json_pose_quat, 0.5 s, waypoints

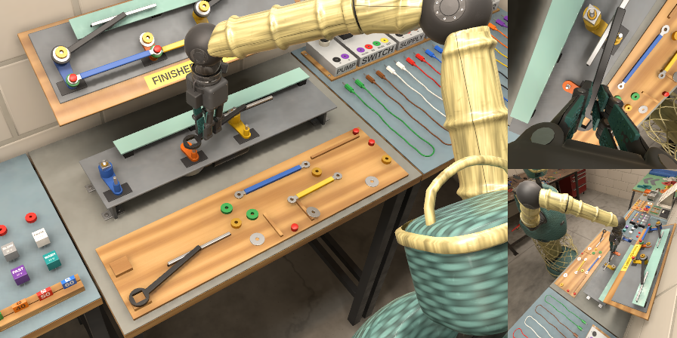R 795 -115 175, 0 0 -100, -99 -17 0, 12. Camera -17 416 1120, 51 -42 -75, -61 -79 3
{"arm": {"position": [0.795, -0.115, 0.175], "rotation": [0.002, -0.763, 0.646, 0.001], "gripper": 0.012}}

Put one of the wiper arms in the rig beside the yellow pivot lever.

{"arm": {"position": [0.849, -0.253, 0.175], "rotation": [0.002, -0.766, 0.643, 0.001], "gripper": 0.000}}
